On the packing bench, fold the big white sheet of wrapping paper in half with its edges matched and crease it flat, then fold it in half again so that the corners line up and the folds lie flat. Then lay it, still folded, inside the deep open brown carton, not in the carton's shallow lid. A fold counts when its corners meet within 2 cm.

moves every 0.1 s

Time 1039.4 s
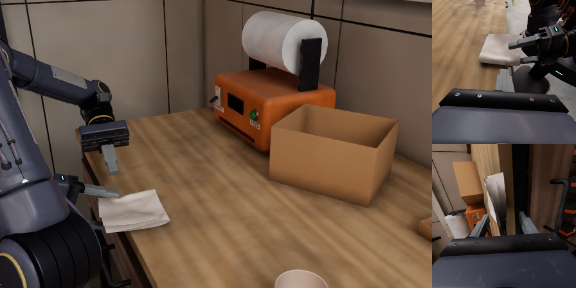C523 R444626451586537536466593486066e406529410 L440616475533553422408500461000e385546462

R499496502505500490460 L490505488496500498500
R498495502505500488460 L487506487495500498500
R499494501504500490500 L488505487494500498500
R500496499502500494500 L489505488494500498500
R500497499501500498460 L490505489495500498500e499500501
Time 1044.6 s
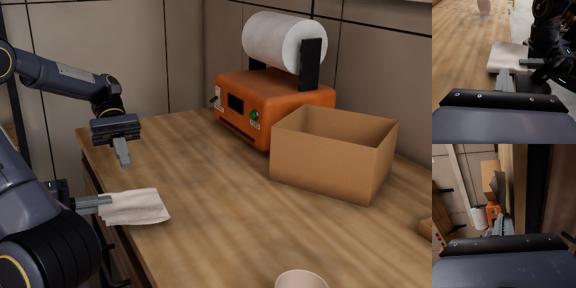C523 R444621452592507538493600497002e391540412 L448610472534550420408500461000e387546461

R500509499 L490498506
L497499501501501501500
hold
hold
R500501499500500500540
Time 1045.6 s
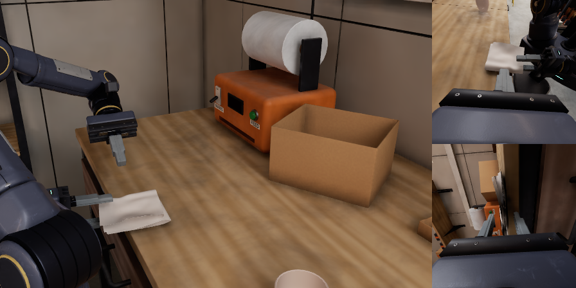C523 R444625452592507538493600497042e388544414 L446609474532553422408500462000e386546461

hold
hold
hold
hold
hold
hold
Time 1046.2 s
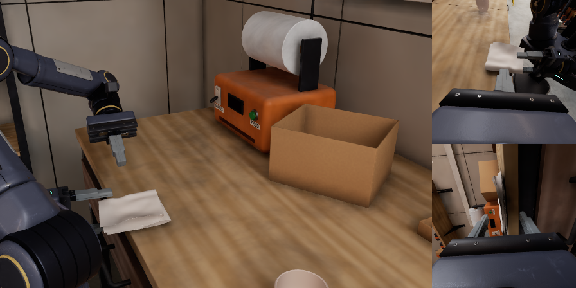C523 R444625452592507538493600497070e388544414 L446609474532553422408500462000e386546461

R499497501501494499510
R499496502502488498500 L499500498
R499495502502484498500 L493505492501501500500
R499495502501484498500 L487510485503502501500
R499495503501484499500 L484512480504502501500e498487486
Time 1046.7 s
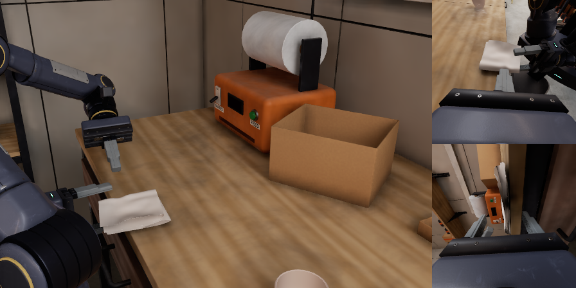C523 R443623453581504558497600498080e385544409 L442612470531555422407500463000e385543459

R499495503501484499500 L484513478504503501500
R498495502501484498500 L486512479503502502500
R498494502501484498500 L490511479502502502500
R499491502502486499500 L495509479
R500489502502490499500 L500507480501501500500
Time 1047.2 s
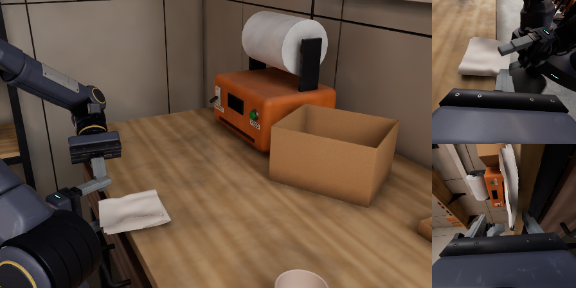C523 R443620455564501577499600499080e381546404 L437618460527558424406500466000e384538453

R500488501501495499500 L502505483
R500489499 L502504485
R500493498 L501502491
hold
hold
hold
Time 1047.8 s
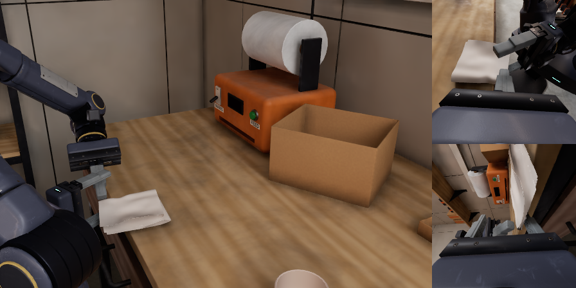C523 R443616455561500579500600500080e383542402 L438620455527559424406500466000e385536451

L500505499
L501510498
L502512497
L502509496500499500500
L503505494500497500500
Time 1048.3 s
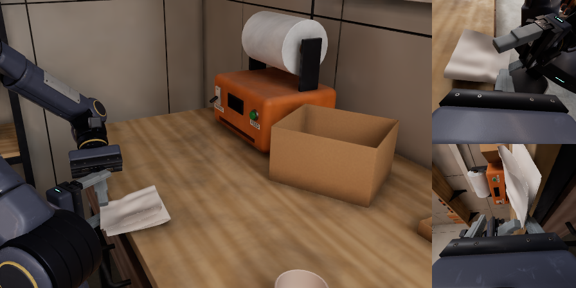C523 R443617455561500579500600500081e383542402 L439624454528558424406500466000e386538452

L504503492500495500500
L505502491501494500500
L504502491501494500500
L503501493
hold
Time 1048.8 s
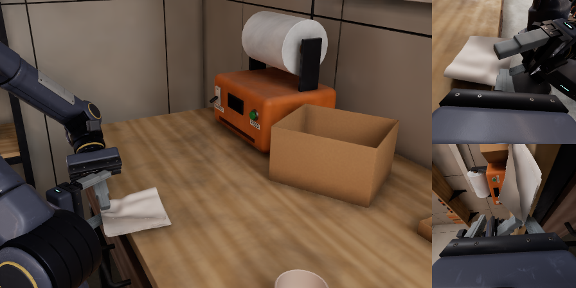C523 R443617455561500579500600499081e383542402 L440624451534559427409500458000e385536450

hold
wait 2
L502501496500498500500
L503501494500496500500
L504501493500495501500
L503501493500495501500
